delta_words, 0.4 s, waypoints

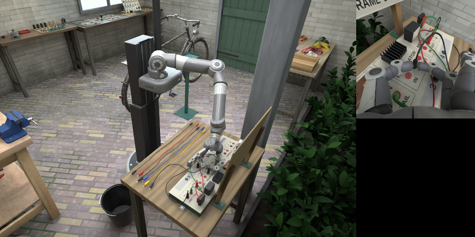R 177 979 866, -24 53 -81, -97 -14 20, 7, tips 0 -17 158, 30 112 167, 0 13 159, -30 112 167. Base. Camera 1039, 0 59 81, 100 -1 0

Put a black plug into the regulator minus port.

R left 1 near 2 tipaway 14 ccw 4 tipright 1 open 12t500495500i500513490m500507501r500513490 B500500500
